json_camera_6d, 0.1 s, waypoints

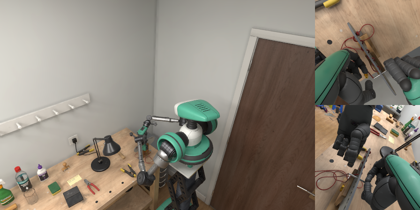R -134 336 1836, 3 93 36, -70 28 -66, 0, tips 17 38 106, 19 50 107, 7 45 62, -10 42 56, -22 42 50. L -101 349 1792, 49 -7 87, 35 -89 -27, 7, tips 17 -31 107, 18 -63 108, 7 -43 74, -10 -41 65, -22 -40 59. Base. Camera 1406, 3 -85 -52
{"right": {"position": [-0.134, 0.336, 1.836], "rotation": [0.718, 0.229, -0.657, -0.695, 0.276, -0.663], "gripper": 0.000, "thumb": [0.017, 0.038, 0.106], "index": [0.019, 0.050, 0.107], "middle": [0.007, 0.045, 0.062], "ring": [-0.010, 0.042, 0.056], "little": [-0.022, 0.042, 0.050]}, "left": {"position": [-0.101, 0.349, 1.792], "rotation": [-0.796, -0.441, 0.415, 0.352, -0.895, -0.275], "gripper": 0.007, "thumb": [0.017, -0.031, 0.107], "index": [0.018, -0.063, 0.108], "middle": [0.007, -0.043, 0.074], "ring": [-0.010, -0.041, 0.065], "little": [-0.022, -0.040, 0.059]}, "base": [0.000, 0.000, 0.000]}

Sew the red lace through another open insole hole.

{"right": {"position": [-0.146, 0.322, 1.849], "rotation": [0.663, 0.259, -0.703, -0.749, 0.238, -0.619], "gripper": 0.000, "thumb": [0.020, 0.052, 0.096], "index": [0.022, 0.037, 0.098], "middle": [0.007, 0.045, 0.063], "ring": [-0.010, 0.041, 0.057], "little": [-0.022, 0.042, 0.050]}, "left": {"position": [-0.113, 0.345, 1.767], "rotation": [-0.674, -0.552, 0.491, 0.454, -0.834, -0.315], "gripper": 0.007, "thumb": [0.018, -0.030, 0.107], "index": [0.018, -0.063, 0.108], "middle": [0.007, -0.044, 0.074], "ring": [-0.010, -0.040, 0.066], "little": [-0.022, -0.040, 0.058]}, "base": [0.000, 0.000, 0.000]}
